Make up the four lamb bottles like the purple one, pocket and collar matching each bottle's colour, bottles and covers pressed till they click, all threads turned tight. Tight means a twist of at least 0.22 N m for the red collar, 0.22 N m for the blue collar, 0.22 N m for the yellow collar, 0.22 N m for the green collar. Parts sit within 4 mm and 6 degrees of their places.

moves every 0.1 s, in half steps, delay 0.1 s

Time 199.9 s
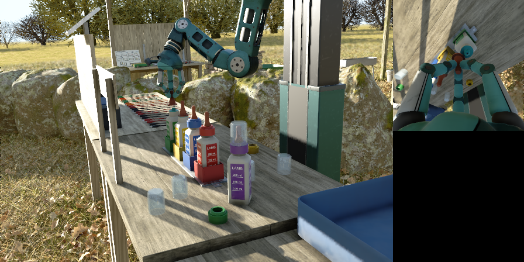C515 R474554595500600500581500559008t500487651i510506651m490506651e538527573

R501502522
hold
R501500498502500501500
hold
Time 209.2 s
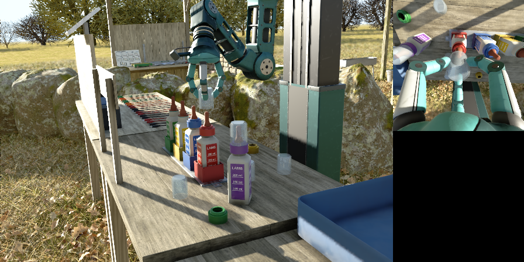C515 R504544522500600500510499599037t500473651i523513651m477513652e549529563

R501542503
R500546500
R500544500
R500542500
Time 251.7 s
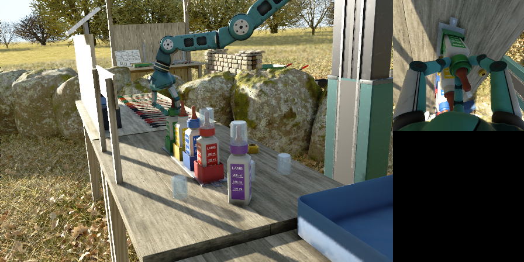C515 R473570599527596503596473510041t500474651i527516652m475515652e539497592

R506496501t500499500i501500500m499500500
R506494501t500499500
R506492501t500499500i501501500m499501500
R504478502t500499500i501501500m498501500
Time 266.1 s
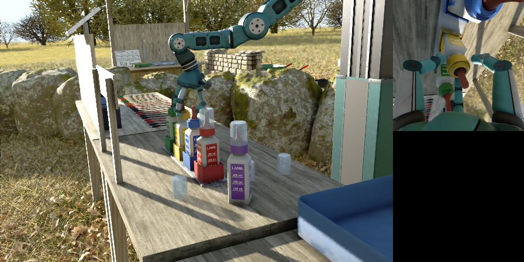C515 R484568574473596493408472474058t500463652i532519652m468518652e548497581

R497500501501392498500
R497500501500390500500
R497500501500390500500
R497500501500392500500
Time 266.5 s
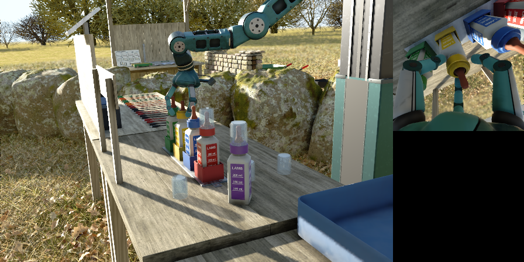C515 R484568574488596475457472414058t500463652i532519652m468518652e548497581

R496500500500392500500
R496500498500392500500
R496500498500392500500
R499500497500392500500
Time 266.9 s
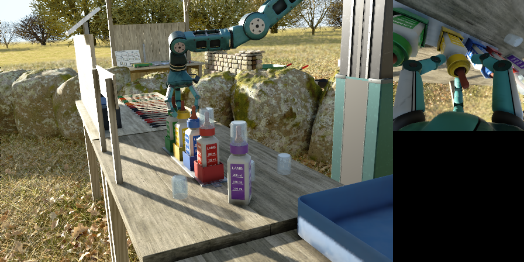C515 R484568574510596474534472410058t500463652i532519652m468518652e548497581

R499500497500392500500
R499500497499392502500
R499500497499390502500
R499500497500408500500
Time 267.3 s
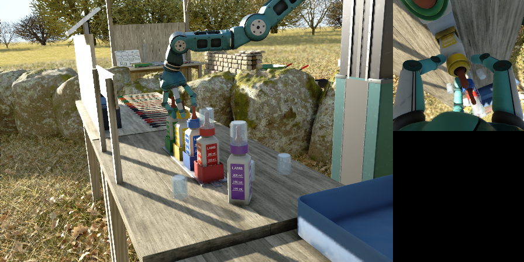C515 R484568573526596490589472464058t500463652i532519652m468518652e549498581

R498500499500452500500
R499500502499486502500
hold
hold
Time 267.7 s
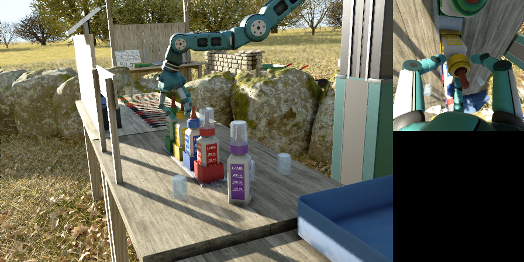C515 R483568573527596499596473495058t500463652i532519652m468518652e549498581

R500500500500500500500t500504500i496498500m504498500
R501500498501496498500t500510500i492495500m509495500
Rt500502499i497498499m503498499
R500500500500502500500t500508497i489494496m511494496
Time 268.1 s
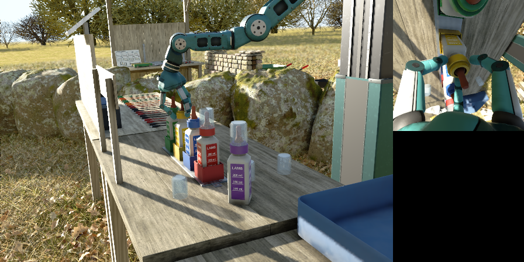C515 R484568573528596499596472496047t500468653i528516652m473516652e549498581

R502500501500524500500t500515495i481489492m518490492
R501498503500554500500t500519493i476486489m523487489
R501498503500584500500
R503498503500606500500
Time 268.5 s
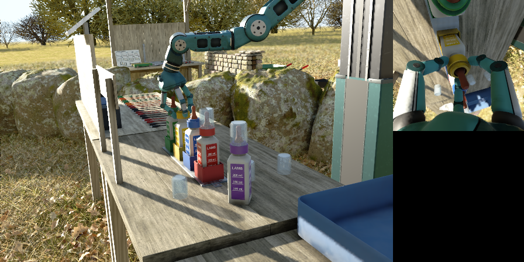C515 R484568574527596491591472470043t500470651i526515651m475514651e549498581

R505498504500614500500
R505498502500616500500
R506498501500616500500
R504498500501616498500
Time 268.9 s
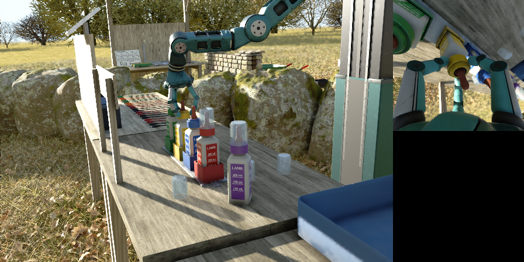C515 R484568574510596474536472411042t500470651i526515651m475514651e550499581

R505498498501616498500
R505498498500616500500
R505498498498614499500
R504498495498614499500
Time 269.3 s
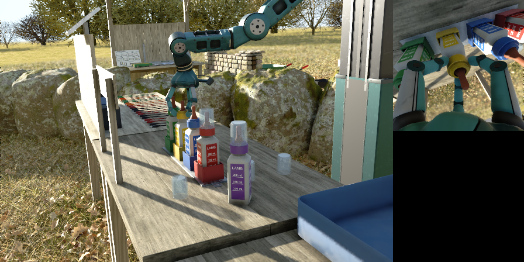C515 R484568574487596476454473415042t500470651i526515651m475514651e549497580

R504500495500614500500
R502498495499614502500
R501498494499616502500
R501500494500616500500
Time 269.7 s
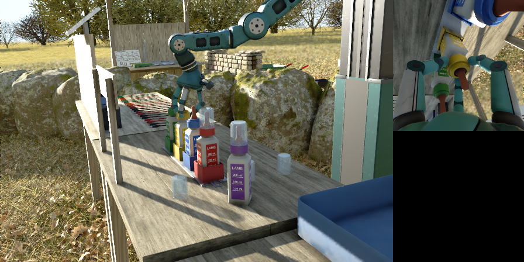C515 R484568574473596495406472481042t500470651i526515651m475514651e548497581

R498500495500616500500
R498498495499616502500
R497498497499614502500
R497500497499616502500
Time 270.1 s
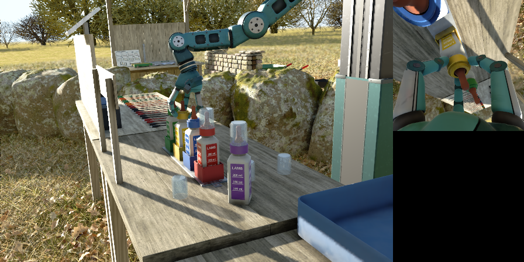C515 R484568573477596516419472552042t500470651i526515651m475515651e548496581

R496500498499616502500
R496498498499616502500
R496500500499614502500
R496500500502614501500
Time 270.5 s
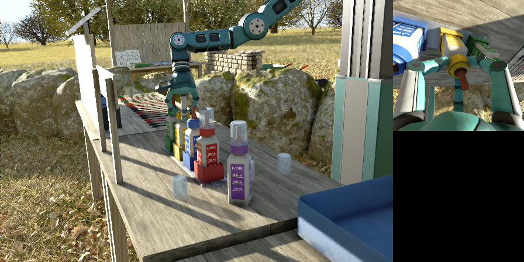C515 R484569573500596528500472596042t500470651i526515651m475515651e548497581

R496498500502614501500
R497500503502616501500
R498500504499616502500
R498500504499606502500
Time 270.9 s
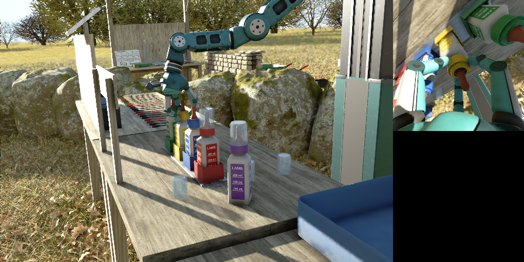C515 R484569573522596518574472562042t500470651i526515651m475515651e549498581

R499498502502566501500
R500498500502524501500
hold
hold
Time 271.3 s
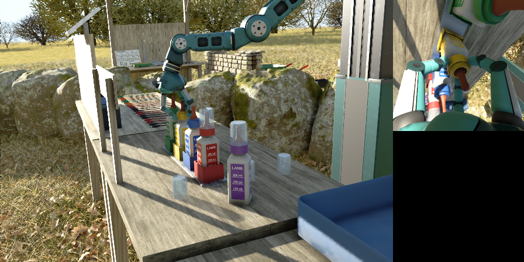C515 R484569573526596508592473527042t500470651i526515651m475514651e550499581

R500498500501500498500t500513496i483491493m517490493
R500498500501504498500t500504499i494497498m506497498
Rt500499500i501500500m499500500
R500500500500500500500t500499500
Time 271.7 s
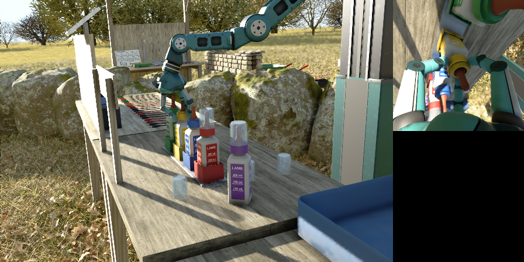C515 R484569573527596508593472525044t500469652i527515652m474515652e549498581

R501500498500476500500t500498500i501501500m499501500
R502500496500446500500t500498500i501501500m499501500
R503500497501414498500t500497500i502501500m498501500
R503500497501394498500i502501500m498501500
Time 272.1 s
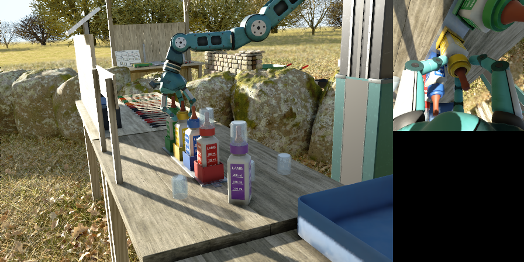C515 R484569573523596515582472550049t500467652i529517652m472516652e550498581

R503500497498386499500i502501500m497502500
R504500500498386499500t500499500i502501500m497502500
R504500502500386500500t500498500i502501500
R504500502500384500500t500498501
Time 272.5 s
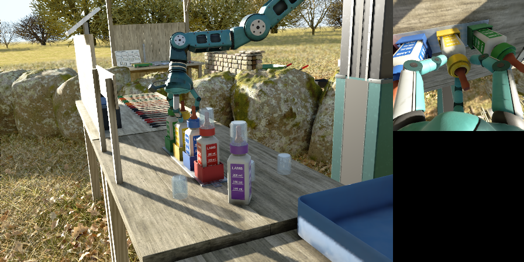C515 R484569573504596528515472595054t500465652i531518652m469518652e549498581

R504500500500384500500
R504498502501384498500
R503500503501386498500
R501500503499384497500m499500501
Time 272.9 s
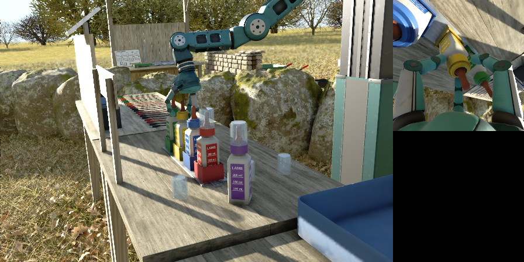C515 R484568573481596521436472572057t500463653i532518652m468518652e549498581

R501500503501384498500
R501498503500384500500
R499500502500386500500
R498500504500384500500
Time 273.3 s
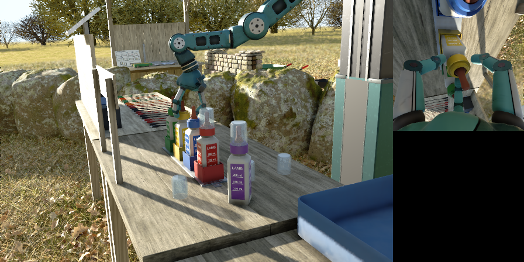C515 R484568574472596499404472496058t500463653i532518652m468519653e548497581

R499498502501384498500
R497500501501384498500
R496500500500384500500
R497500501500384500500
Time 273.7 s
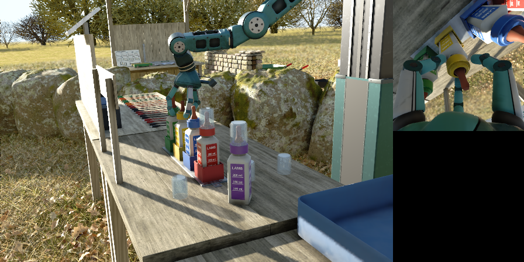C515 R484569574483596478442472424058t500463653i532518652m468519653e548496581

R497500501500386500500
R496500498500386500500
R496500498502386501500
R497500497502384501500
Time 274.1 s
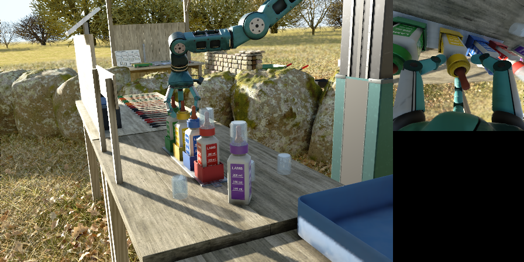C515 R484568574507596473521472406058t500463653i532518652m468519653e548497581

R499500497500386500500
R499500497500384500500
R499500497500384500500
R499500497500392500500
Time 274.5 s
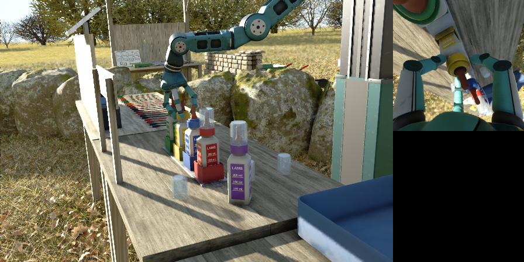C515 R484568573525596488586472457058t500463653i532518652m468519653e549498581

R498500499499434502500
hold
R501500503500498500500
hold
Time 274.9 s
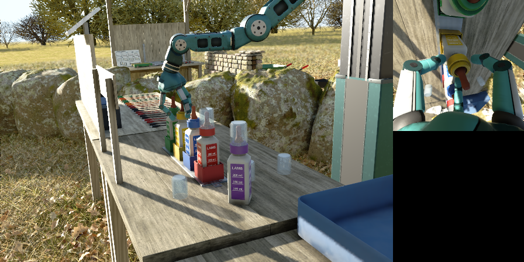C515 R483568573527596499596473494058t500463653i532518652m468519653e549498581

Rt500503500i498499501m503498500
R500500500500498500500t500509500i493496501m508495500
R500500500500496500500t500502500i498499500m503498499
R501500498500496500500t500509497i489494496m511493496
R501500498500500500500t500501500i496498500m504498500
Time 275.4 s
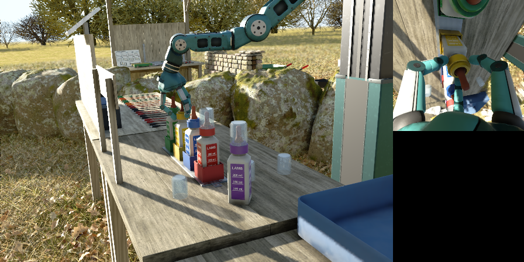C515 R483568574527596499596473496047t500468653i528516653m473516653e549498581

R502500501500524500500t500503499i496498499m503498499
R501498503500556500500t500510497i487493495m512493495
R503500503500586500500t500518494i478487490m521488490
R503500503500606500500t500520492i476486488m523487488
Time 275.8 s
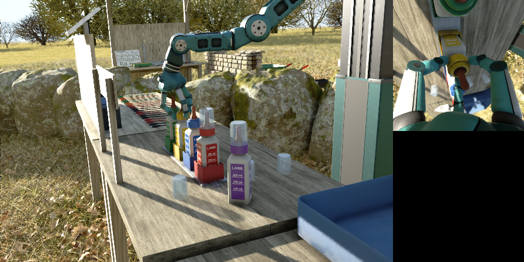C515 R484568574527596494593473477044t500469652i526515652m474515652e550499581

R503500503500612500500
R505500502500614500500
R506500501500616500500t500518493
R504500500498616499500
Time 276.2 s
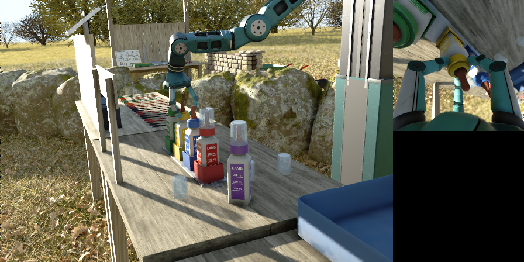C515 R484569574513596476546473416042t500470652i526515652m475515652e549498581

R505498498499614497500
R505498498499616497500
R504500495500616500500
R504500495500614500500
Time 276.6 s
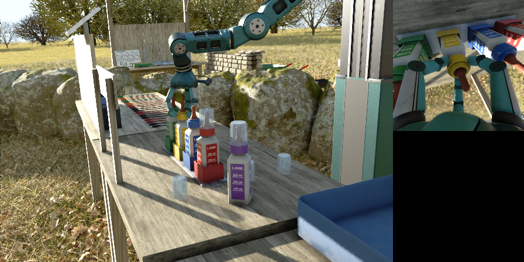C515 R484569574490596475464473411042t500470652i526515652m475515652e548497581

R502498495497614501500
R502500495497616501500
R501500494500616500500
R498500495500616500500
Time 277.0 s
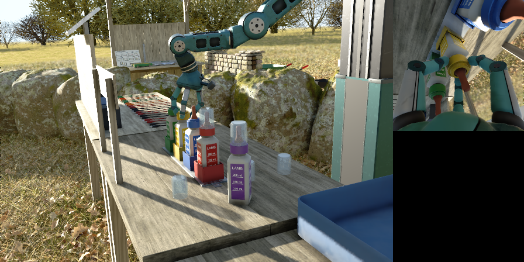C515 R484569574474596492408472471042t500470652i526515652m475515652e548496581

R498500495499614502500
R498500495498616504500
R497500497499616502500
R495500496499616502500
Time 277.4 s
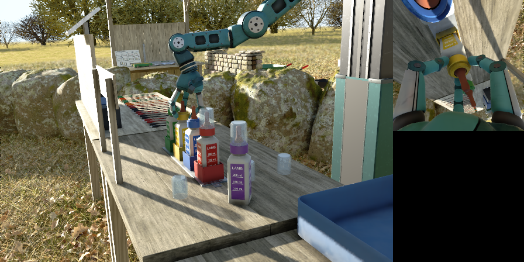C515 R484569573477596516419472552042t500470652i526515652m475515652e548496581

R495500498499616502500
R496500498499614502500
R496500500501614503500
R496500500502616501500
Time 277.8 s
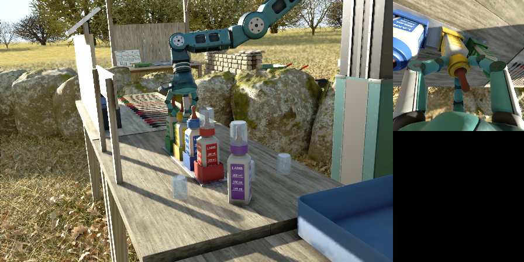C515 R484569573497596527489473595042t500471652i526515652m475515652e548497581

R496500500502616501500
R497500503502614501500
R498500504502614501500
R498500504502608501500
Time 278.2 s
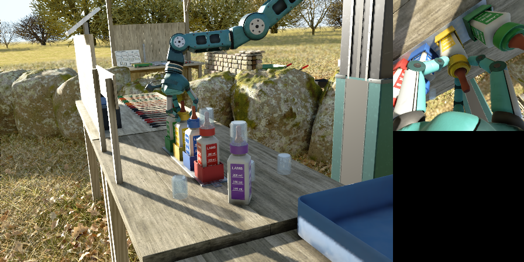C515 R484569573520596520566472570042t500470652i526515652m475515652e548497581

R499500502502566501500
R500500500502522501500
hold
hold
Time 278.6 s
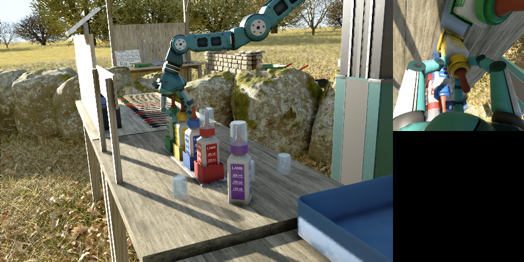C515 R483569573526596508592473528042t500471652i526515652m475515652e549498581

R500498500501502498500t500509497i488493495m512493495
R500498500501504498500t500499500i499500500m501500500
R500500500500506500500i501500500m499500500
R500500500500500500500t500499500i501501500m499501500
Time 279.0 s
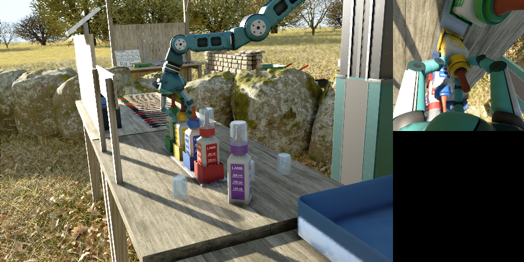C515 R483569573527596508592472526044t500470652i526515652m474515652e549498581

R501500498501474498500t500498500i501501500m499501500
R502500496501444498500t500497500i502501500m498501500
R503500497500416500500t500495500i504502500m495503500
R505500498500396500500
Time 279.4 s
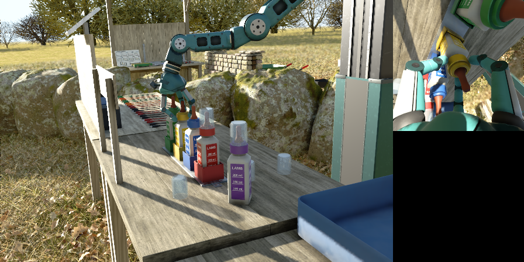C515 R484569573525596513585472544049t500467652i528516652m472516652e549498581

R505500498500386500500m497502500
R503498499500384500500
R503500499498384499500
R502500501499384497500
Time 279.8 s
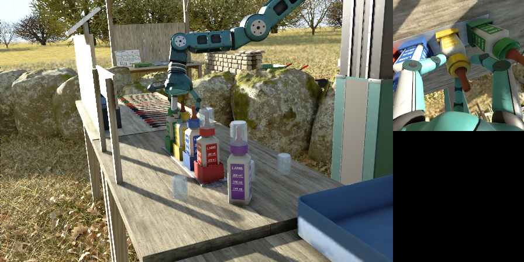C515 R484569573507596528525472592057t500463652i532518653m468519652e549498581

R504500502500386500500
R504500502500386500500
R503500503501384498500
R501498503501384498500
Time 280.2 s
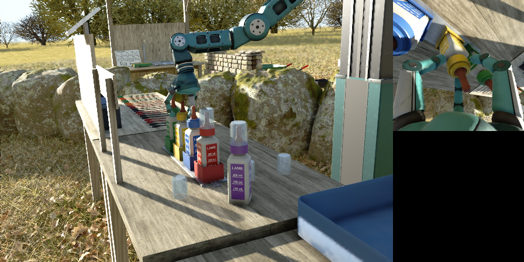C515 R484569573484596523445472578057t500463652i532518653m468519652e549497581

R501498503500384500500
R501500503500386500500
R501500503501386498500
R499500502501384498500
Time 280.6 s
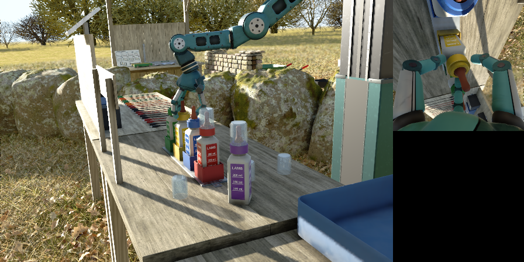C515 R484569574472596502404472507057t500463652i532518653m468519652e548497581

R497500501500384500500
R497500503500384500500
R497500501500384500500
R497500501501386498500
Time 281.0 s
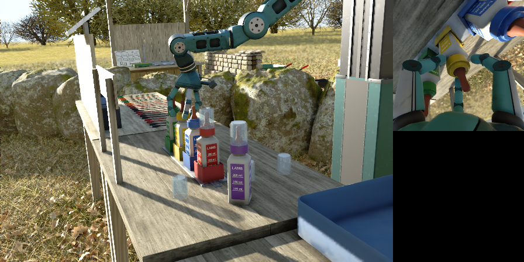C515 R484569574481596480434472431057t500463652i532518653m468519652e548496581

R498500499503386499500
R496498498500384500500
R496500498500384500500
R496500498500386500500
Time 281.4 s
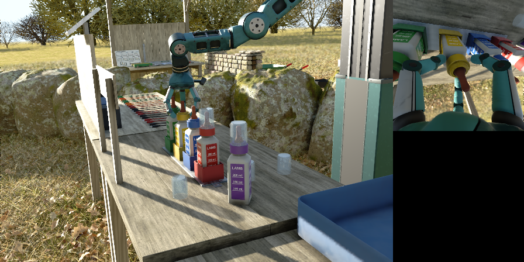C515 R484569574504596473511472405057t500463652i532518653m468519652e548497580

R499500497500384500500
R499500497499384502500
R499502497499386502500
R499500497500394500500
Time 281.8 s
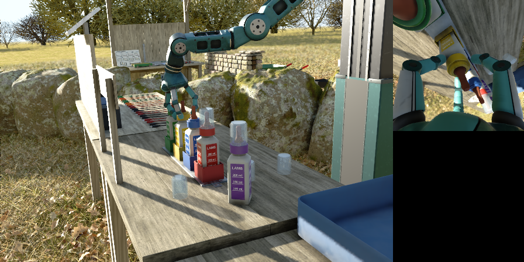C515 R484569573524596485581472448057t500463652i532518653m468519652e549498581

R498500499500434500500
R499500502500476500500
hold
hold
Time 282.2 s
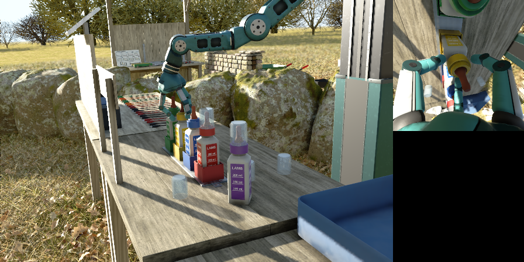C515 R483569573528596499596472495057t500463652i532518653m468519652e549498581

R500500500
hold
Rt500504500i495497500m504497500
R500500500500498500500t500510500i491495500m509495500
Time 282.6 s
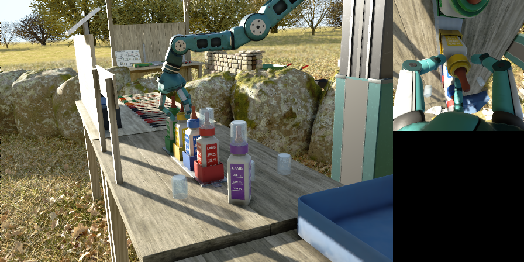C515 R483569573528596499596472494057t500463652i532518653m468519652e549498581

R500500500500496500500t500502500i495497499m504498499
R502500501500494500500t500511497i485491494m515491495
R502500501500510500500t500520492i473485486m525485487
R500500500500540500500t500527488i468481480m532482481
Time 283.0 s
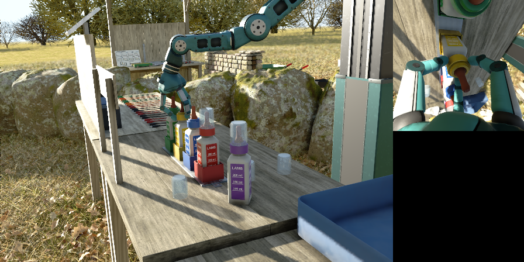C515 R484569574528596499596472496044t500469652i526515652m474515652e549498581

R501498503500572500500t500525488
R503498503500596500500
R504498502500610500500t500524489
R505498502500616500500
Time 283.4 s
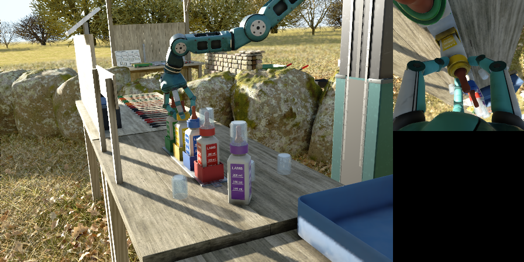C515 R484570574522596484578472443042t500471651i525515651m475515651e549498581

R506498501500616500500
R504498500501614498500
R505498498501616498500
R505498498500616500500
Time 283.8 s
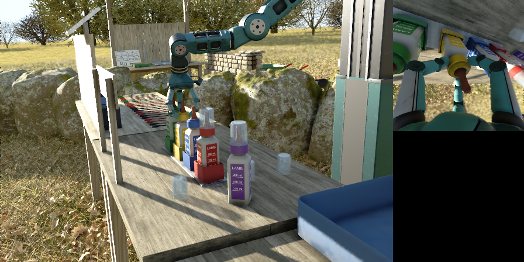C515 R484570574502596473505473404042t500471651i525515651m475515651e549497581

R503498497497614501500
R504498495497616501500
R502498495500616500500
R502498495500614500500
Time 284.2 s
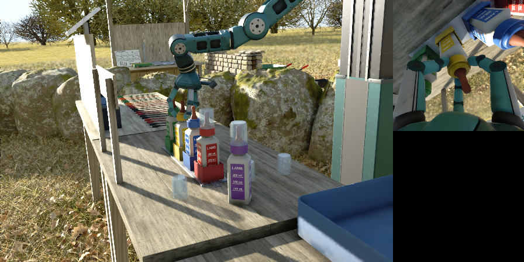C515 R484570574479596482429472435042t500471651i525515651m475515651e548497581

R501498494497614501500
R500498496497616501500
R498498495499616502500
R498498495500616500500
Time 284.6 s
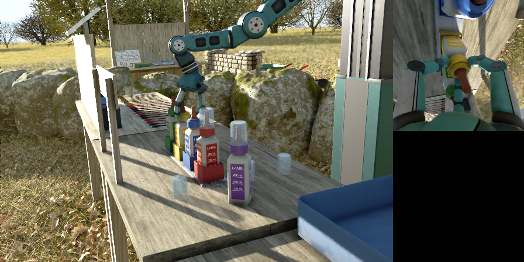C515 R484570574473596504405473513042t500471651i525515651m475515651e548496581

R497498497499616502500
R495498496499616502500
R495498498499616502500
R496498498499616502500
